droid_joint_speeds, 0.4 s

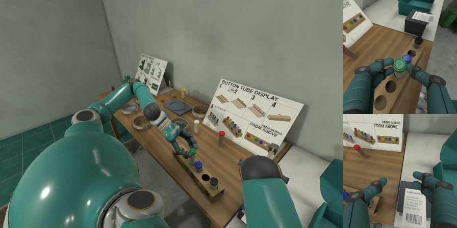R joints 97 129 -55 137 95 -48 125, 464 -340 190, 66 13 -74, 20 -98 1, 55, tips 0 -37 145, 12 36 147, -12 36 147. L joints 116 55 -70 137 -120 58 -37, 399 -84 126, 32 -66 -67, -91 -40 -4, 24, tips 0 21 145, 12 -22 146, -12 -19 147. Torso joints 348. Base. Camera 71 -423 646, 48 67 -57, 79 -61 -6

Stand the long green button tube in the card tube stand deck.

[-0.01, -0.01, -0.02, 0.01, -0.02, 0.02, 0.01, 0.56, 0.000, 0.000, 0.000, 0.000, 0.000, 0.000, 0.000, 0.000, 0.000, -0.23, -0.06, -0.15, 0.01, -0.36, -0.04, 0.05, 0.93, 0.000, 0.000, 0.000, 0.000, 0.000, 0.000, 0.000, 0.000, 0.000, 0.006, 0.000, 0.000, 0.000]
